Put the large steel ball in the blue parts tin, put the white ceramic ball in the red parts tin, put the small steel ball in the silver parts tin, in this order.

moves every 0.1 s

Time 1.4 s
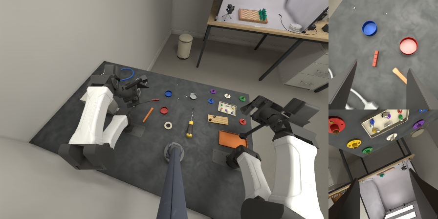C560 R614627322518562576412475541075 L486618344556577531513529405075

L500500500500500500460
L505503506499503500460
L513508515496509501461
L523514527494513501500
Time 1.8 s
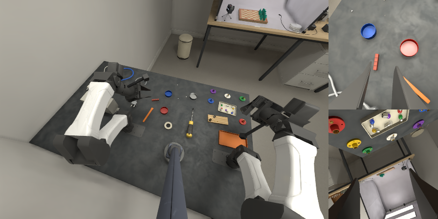C560 R614627322518562576412475541075 L489619347558578525506526404034

L531519536493514502500
L536520540494512502500
L539522541494510503500
L538524541493508504500
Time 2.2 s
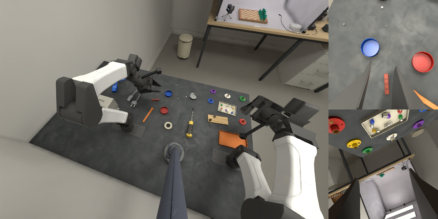C560 R614627322518562576412475541075 L502627361559581509490518402034

L537524541493506504500
L538524542494505504500
L540526543494503504500
L541526543494503504500
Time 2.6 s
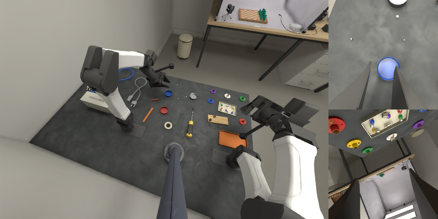C560 R614627322518562576412475541075 L516635377555583498484509402034

L540525543494502505500
L535524540495501505500
L530526534495500505500
L521526524495500504500
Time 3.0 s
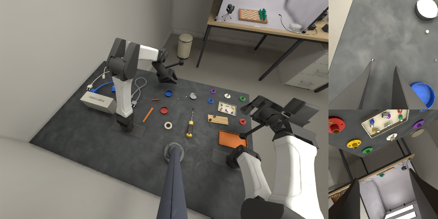C560 R614627322518562576412475541075 L529644391551586492482502402034

L514523515
L507516508
hold
hold
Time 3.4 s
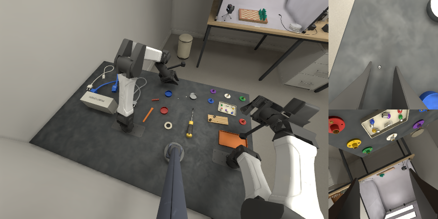C560 R614627322518562576412475541075 L531648394549586490482499402034

L502502502
L502502502501500500484
L502505502
L502512502
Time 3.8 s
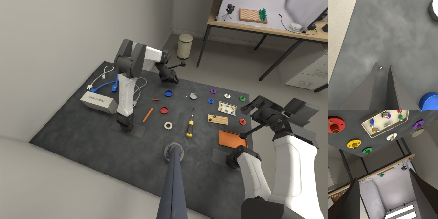C560 R614627322518562576412475541075 L531649394550586491482500402018

L502518501
L501520500
L500518499
L500514499
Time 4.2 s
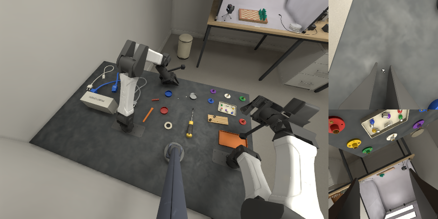C560 R614627322518562576412475541075 L532654395550586491482501402018

L500510498
hold
L500508499
hold
L500508499499500501482
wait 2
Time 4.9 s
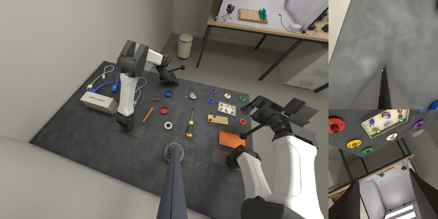C560 R614627322518562576412475541075 L532655394550586490481500402005

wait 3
L500497500
L498486499
L494471495
L491460488502500501500
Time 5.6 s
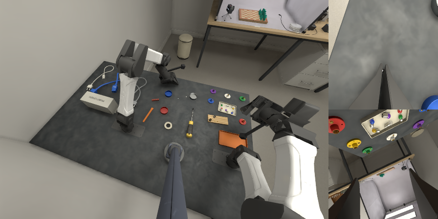C560 R614627322518562576412475541075 L530651393549586489482498402004

L482465475504501505500
L473480462504502510500
L466498455503502515500
L469507455503502517500
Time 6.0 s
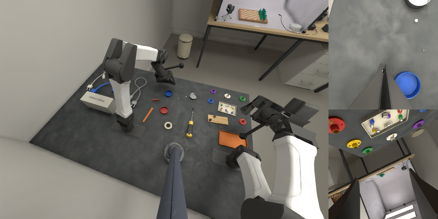C560 R614627322518562576412475541075 L524642384543590492481501402004

L476511465503502517500
L484511477503502514500
L491508489502501509500
hold
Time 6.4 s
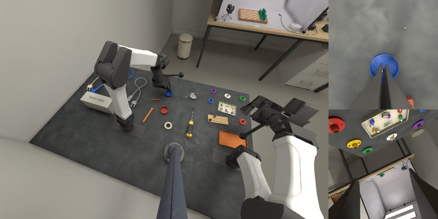C560 R614627322518562576412475541075 L516646372523597495478500403004

hold
L499499498
L499500498
L499508496
L499515496
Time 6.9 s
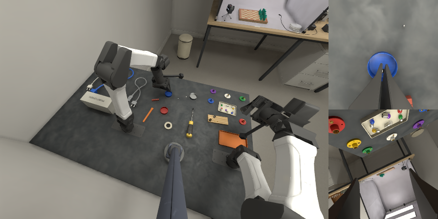C560 R614627322518562576412475541075 L515647372522597495478500403004

L498521497
L499522500
L500520499
L500516499
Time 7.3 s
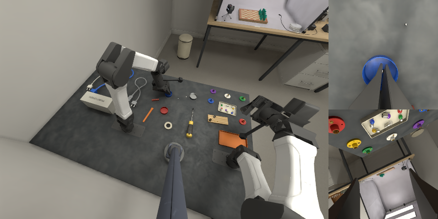C560 R614627322518562576412475541075 L515654371523597495478500403004

hold
hold
L499506499
hold
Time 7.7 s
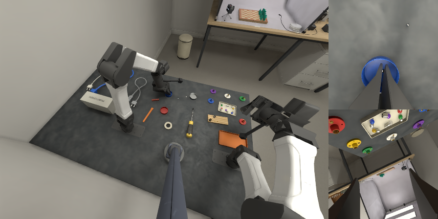C560 R614627322518562576412475541075 L515655371523597496478501403004

L498506498499500501510
L498506498499500501509
L498507497
hold
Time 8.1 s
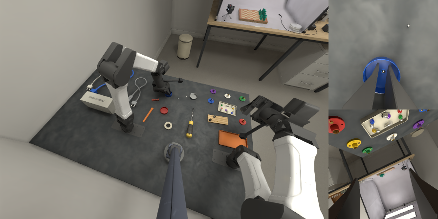C560 R614627322518562576412475541075 L515655372524597496478501403013

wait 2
L498496498
L499484499498501501500
L506470501497505497500
L517462502497510491500
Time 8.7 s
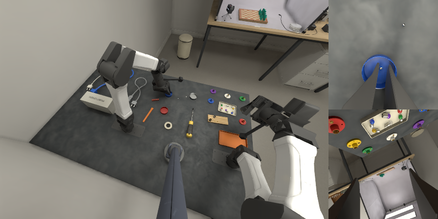C560 R614627322518562576412475541075 L516651371523597492476498403013

L532468500497513486500
L542483495496513485512
L548498492496511488500
L551505491496509492500
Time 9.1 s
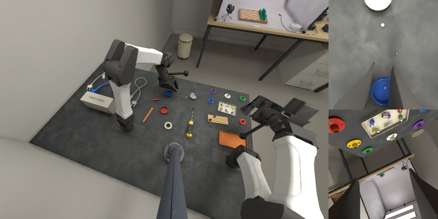C560 R614627322518562576412475541075 L529643370538591484461500408025

L548509492
L539513494
L526515495
L516515497500500499500
